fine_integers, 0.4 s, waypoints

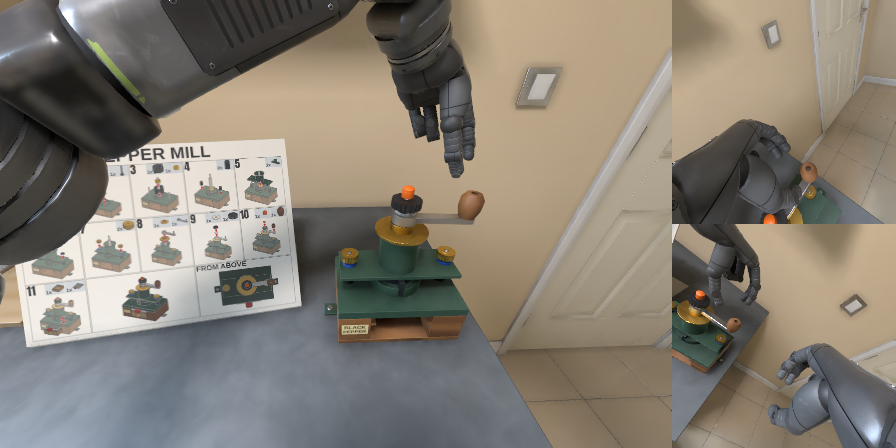R 403 -322 303, 0 0 -100, 100 1 0, 36, tips 15 21 124, 23 72 125, 6 72 126, -10 40 66, -21 39 60. L 533 -161 270, -15 -31 -94, -88 47 -2, 46, tips 15 -16 124, 24 -78 126, 6 -76 125, -10 -40 66, -22 -39 59. Base. Head 0 17. Camera 218 -3 363, 85 0 -52, 0 -100 0
40267,-32176,30314,-22147,-22275,48,3565,1488,2149,12423,2339,7202,12500,606,7227,12577,-1000,4046,6588,-2137,3901,5982,53251,-16126,26968,14545,-24360,2782,4573,1506,-1610,12437,2393,-7798,12552,607,-7568,12524,-977,-4004,6600,-2151,-3924,5943,0,0,0,-13,2965

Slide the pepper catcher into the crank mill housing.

40239,-32347,30284,-22144,-22275,43,3539,1467,2179,12436,2342,7206,12498,608,7222,12580,-1011,4051,6520,-2062,3876,5989,53236,-16333,26946,14549,-24355,2788,2532,1505,-2411,12443,2397,-6541,12558,607,-6564,12528,-979,-4014,6568,-2134,-3923,5915,2,481,1,-1,2994
